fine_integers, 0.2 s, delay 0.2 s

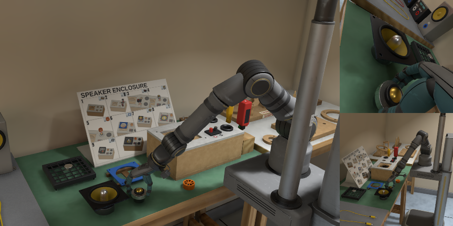R 288 452 39, 0 0 -100, 70 71 0, 44, tips 13 11 105, 20 68 105, 5 68 105. Base. Camera -555 937 729, 76 -53 -38, -56 -83 5
28782,45242,3888,11888,29058,-27,4417,1305,1126,10474,2028,6786,10533,535,6820,10527,0,0,0

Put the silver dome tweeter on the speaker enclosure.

32674,41352,9398,8743,30220,-44,2969,1485,3752,9870,1901,5403,10341,501,5439,10217,1,14,1
